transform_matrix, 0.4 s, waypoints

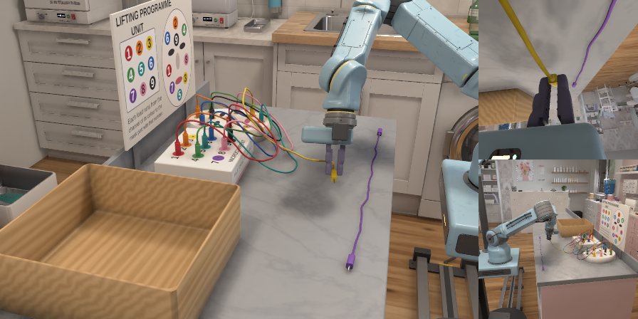R 420 190 72, -6 44 -89, -99 -14 0, 11. Base. Camera 341 1142 554, 26 -86 -44, -96 -29 0
matrix: 0.126 -0.990 -0.064 0.420 -0.884 -0.142 0.445 0.190 -0.449 0.000 -0.893 0.072; gripper: 0.011
base: 0.000 0.000 0.000

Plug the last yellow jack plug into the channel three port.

matrix: -0.312 -0.944 0.108 0.440 -0.894 0.330 0.302 0.182 -0.321 -0.003 -0.947 0.112; gripper: 0.000
